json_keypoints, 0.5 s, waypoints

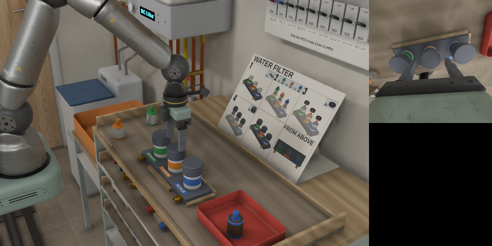R 446 -217 132, 0 0 -100, -10 -99 0, 74. Camera -64 -1145 752, 44 76 -47, 86 -50 0
{"arm": {"points": [446.0, -216.3, 252.0, 450.9, -169.7, 131.9, 441.2, -263.6, 132.1]}}

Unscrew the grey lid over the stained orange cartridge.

{"arm": {"points": [446.0, -216.3, 220.0, 451.4, -169.8, 99.9, 440.8, -263.5, 100.1]}}
